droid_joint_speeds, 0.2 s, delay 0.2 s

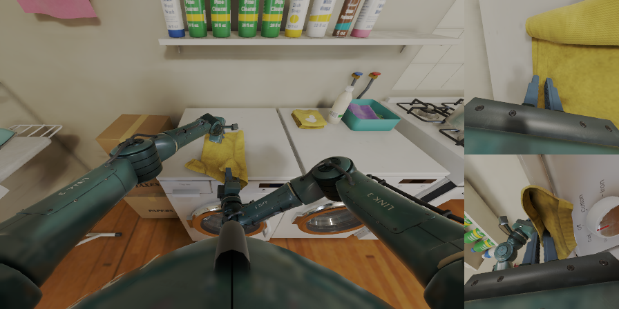R joints 65 6 -126 91 -24 -94 -133, 498 17 872, 99 10 -6, -8 21 -97, 8. L joints 71 0 -85 28 61 -36 -67, 741 48 872, 64 -18 -74, -72 20 -67, 12. Torso joints 427. Base. Head 0 45. Camera 110 0 1357, 71 0 -71, 0 -100 0

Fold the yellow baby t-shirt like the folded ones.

[0.00, -0.02, -0.02, -0.04, -0.01, -0.01, -0.02, 0.88, 0.00, 0.00, 0.00, -0.01, 0.00, 0.00, -0.01, 0.89, 0.000, 0.000, 0.000, 0.00, 0.00, 0.00]
